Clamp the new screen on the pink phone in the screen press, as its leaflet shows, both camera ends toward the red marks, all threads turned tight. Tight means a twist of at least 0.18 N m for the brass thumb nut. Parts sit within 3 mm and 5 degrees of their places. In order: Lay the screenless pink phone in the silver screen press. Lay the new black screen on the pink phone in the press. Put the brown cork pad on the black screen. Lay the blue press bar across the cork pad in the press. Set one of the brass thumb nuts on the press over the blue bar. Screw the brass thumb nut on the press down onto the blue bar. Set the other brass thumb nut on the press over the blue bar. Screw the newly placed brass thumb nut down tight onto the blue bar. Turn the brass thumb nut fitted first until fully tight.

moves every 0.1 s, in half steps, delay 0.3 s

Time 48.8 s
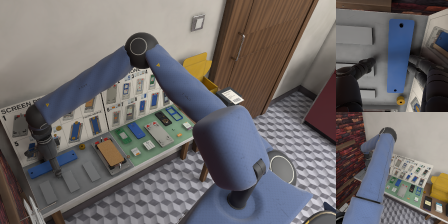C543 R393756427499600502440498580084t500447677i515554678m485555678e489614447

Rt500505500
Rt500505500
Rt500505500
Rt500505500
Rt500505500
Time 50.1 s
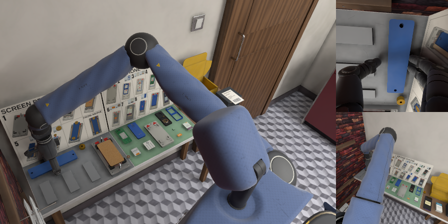C543 R393756427499600501440498580071t500461677i515554678m485555678e489614447

Rt500506500
Rt500506500
Rt500506500
Rt500506500
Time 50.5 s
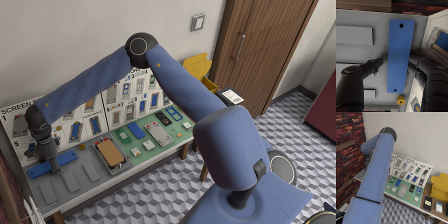C543 R393756427499600501440498580065t500467677i515554678m485555678e489614447

Rt500507500
Rt500507500
Rt500507499
Rt500507499
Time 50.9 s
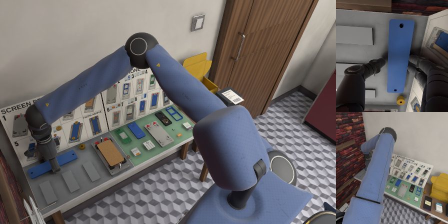C543 R393756427499600501440498580059t500473677i515554678m485555678e489614447

Rt500502499
Rt500504499i500497500m500497500
Rt500506498i500493500m500494500
Rt500510496i500491499m500492499
